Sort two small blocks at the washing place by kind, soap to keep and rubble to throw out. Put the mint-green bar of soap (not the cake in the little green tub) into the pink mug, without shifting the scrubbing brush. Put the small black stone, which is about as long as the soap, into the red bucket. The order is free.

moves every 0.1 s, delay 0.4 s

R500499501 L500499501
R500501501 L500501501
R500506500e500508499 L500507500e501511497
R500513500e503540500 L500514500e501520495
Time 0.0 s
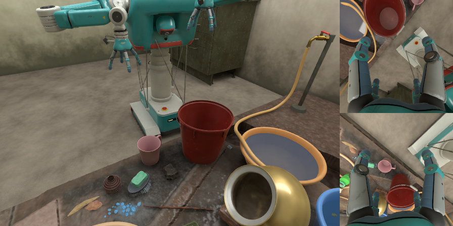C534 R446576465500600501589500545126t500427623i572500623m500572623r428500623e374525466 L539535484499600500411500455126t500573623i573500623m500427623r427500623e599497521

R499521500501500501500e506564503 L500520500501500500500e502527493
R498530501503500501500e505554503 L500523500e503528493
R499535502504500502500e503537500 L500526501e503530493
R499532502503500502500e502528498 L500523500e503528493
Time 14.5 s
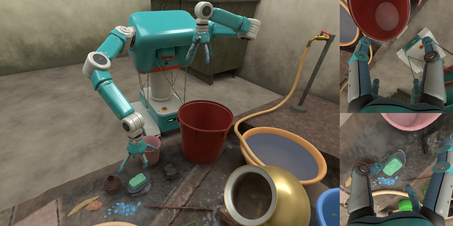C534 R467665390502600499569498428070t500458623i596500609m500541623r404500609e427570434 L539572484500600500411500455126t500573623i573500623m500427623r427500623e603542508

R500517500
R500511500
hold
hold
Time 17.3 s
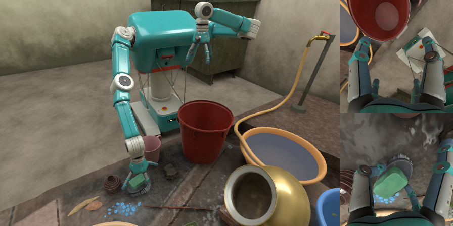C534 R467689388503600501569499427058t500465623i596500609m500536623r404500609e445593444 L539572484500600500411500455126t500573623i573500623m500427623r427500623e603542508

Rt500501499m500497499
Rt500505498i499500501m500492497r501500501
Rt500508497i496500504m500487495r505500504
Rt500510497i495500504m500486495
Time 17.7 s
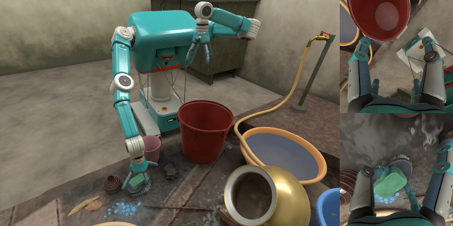C534 R467689388503600501569499427047t500470623i596500609m500531624r404500609e445593444 L539572484500600500411500455126t500573623i573500623m500427623r427500623e603542508

Ri495500504m500487496r505500504
Ri495500504r505500504
Ri495500504r505500504
Ri494500504r506500504
R500495500i494500504r506500504
R499491499r506500504
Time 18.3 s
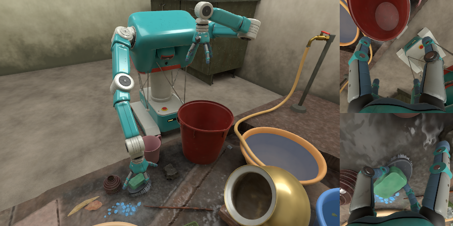C534 R467689388503600501569499427045t500471623i591500613m500530623r409500612e445593444 L539572484500600500411500455126t500573623i573500623m500427623r427500623e603542508

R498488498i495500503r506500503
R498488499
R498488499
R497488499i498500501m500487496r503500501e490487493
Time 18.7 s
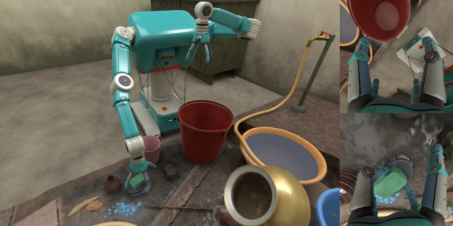C534 R467688388503600501569499427045t500471623i584500618m500530623r416500618e443592443 L539572484500600500411500455126t500573623i573500623m500427623r427500623e603542508

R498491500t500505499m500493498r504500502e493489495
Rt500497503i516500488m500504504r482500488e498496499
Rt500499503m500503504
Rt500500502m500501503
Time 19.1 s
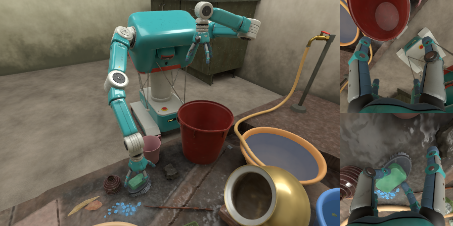C534 R467684388503600501569499427027t500479621i580500620m500519620r421500620e438587439 L539572484500600500411500455126t500573623i573500623m500427623r427500623e603542508

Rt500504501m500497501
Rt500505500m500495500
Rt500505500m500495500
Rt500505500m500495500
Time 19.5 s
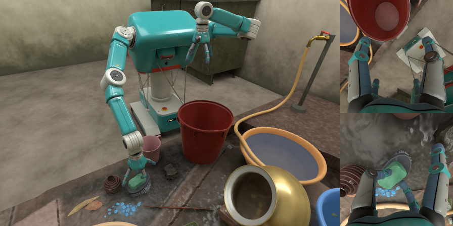C534 R466682387503600501569498427028t500479623i593500611m500520623r407500612e437586439 L539572484500600500411500455126t500573623i573500623m500427623r427500623e603542508

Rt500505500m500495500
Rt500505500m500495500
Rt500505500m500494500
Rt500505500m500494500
